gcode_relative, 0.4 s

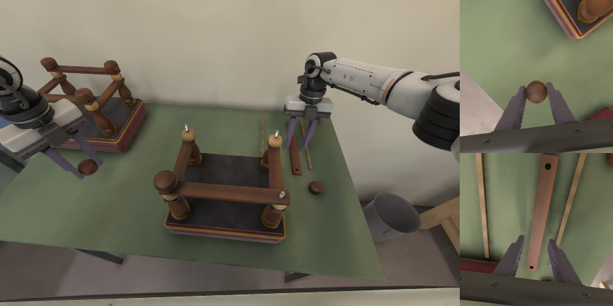R 570 -244 38, -20 2 -98, -12 -99 0, 47. L 429 360 131, 0 0 -100, 80 -60 0, 41. Base. Camera 145 -2 539, 62 -2 -79, -3 -100 0

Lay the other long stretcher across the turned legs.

T1 G91 G1 X-0.9 Y0.4 Z-20.9 A0.0 B0.0 C0.5 S47.0
T2 G91 G1 X0.0 Y0.0 Z0.0 A0.0 B0.0 C0.0 S31.0
